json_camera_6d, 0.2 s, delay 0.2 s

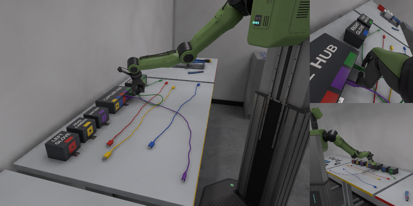R -112 -41 1294, -11 96 27, 35 -22 91, 9, tips 17 30 106, 18 64 107, 6 44 74, -10 40 66. Base. Camera 517, -1 -91 -41
{"arm": {"position": [-0.112, -0.041, 1.294], "rotation": [-0.930, -0.198, 0.309, 0.350, -0.221, 0.910], "gripper": 0.009, "thumb": [0.017, 0.030, 0.106], "index": [0.018, 0.064, 0.107], "middle": [0.006, 0.044, 0.074], "ring": [-0.010, 0.040, 0.066]}, "base": [0.000, 0.000, 0.000]}

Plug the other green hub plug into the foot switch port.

{"arm": {"position": [-0.112, -0.065, 1.286], "rotation": [-0.921, -0.205, 0.331, 0.375, -0.239, 0.895], "gripper": 0.014, "thumb": [0.017, 0.026, 0.106], "index": [0.017, 0.067, 0.107], "middle": [0.006, 0.044, 0.074], "ring": [-0.010, 0.040, 0.065]}, "base": [0.000, 0.000, 0.000]}
